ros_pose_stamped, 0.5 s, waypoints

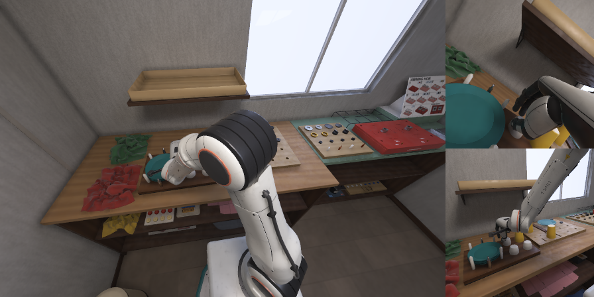R 630 305 955, 47 1 -88, 88 1 47, 14, tips 21 49 176, 34 84 178, 9 84 178, -14 57 94, -30 55 85. Base. Head -8 45. Camera 22 146 1590, 70 -10 -70, -14 -99 0
pose: {position: {x: 0.6304, y: 0.3046, z: 0.9547}, orientation: {x: 0.681, y: 0.691, z: 0.173, w: 0.169}}
gripper: {position: 0.0137}
thumb: {thumb_x: 0.0210, thumb_y: 0.0489, thumb_z: 0.1764}
index: {index_x: 0.0336, index_y: 0.0840, index_z: 0.1781}
middle: {middle_x: 0.0092, middle_y: 0.0838, middle_z: 0.1781}
ring: {ring_x: -0.0138, ring_y: 0.0572, ring_z: 0.0940}
little: {little_x: -0.0300, little_y: 0.0554, little_z: 0.0846}
base: {forward: 0.0000, left: 0.0000, turn_left: 0.000}
head: {pan: -0.141, tilt: 0.780}

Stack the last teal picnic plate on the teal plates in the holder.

pose: {position: {x: 0.6304, y: 0.3090, z: 0.9287}, orientation: {x: 0.682, y: 0.691, z: 0.172, w: 0.170}}
gripper: {position: 0.0131}
thumb: {thumb_x: 0.0211, thumb_y: 0.0496, thumb_z: 0.1756}
middle: {middle_x: 0.0091, middle_y: 0.0834, middle_z: 0.1777}
little: {little_x: -0.0305, little_y: 0.0557, little_z: 0.0845}
base: {forward: -0.0001, left: -0.0001, turn_left: -0.001}
